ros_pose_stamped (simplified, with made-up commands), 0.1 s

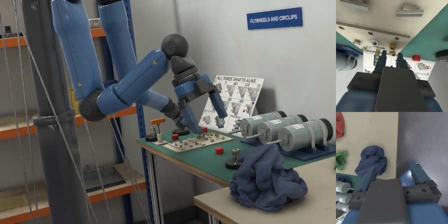R 466 -298 294, 34 -7 -94, -67 -72 -19, 94. L 310 643 47, 58 41 -71, -58 82 0, 31. Camera 595 -1547 562, -19 97 -18, 98 17 -11
right_pose: {position: {x: 0.4661, y: -0.2978, z: 0.2944}, orientation: {x: -0.910, y: 0.375, z: -0.173, w: 0.032}}
right_gripper: {position: 0.0940}
left_pose: {position: {x: 0.3102, y: 0.6427, z: 0.0472}, orientation: {x: -0.280, y: 0.880, z: 0.118, w: 0.365}}
left_gripper: {position: 0.0312}

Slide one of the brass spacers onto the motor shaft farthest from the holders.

right_pose: {position: {x: 0.4662, y: -0.2976, z: 0.2944}, orientation: {x: -0.910, y: 0.375, z: -0.173, w: 0.032}}
left_pose: {position: {x: 0.3114, y: 0.6419, z: 0.0319}, orientation: {x: -0.280, y: 0.880, z: 0.117, w: 0.365}}
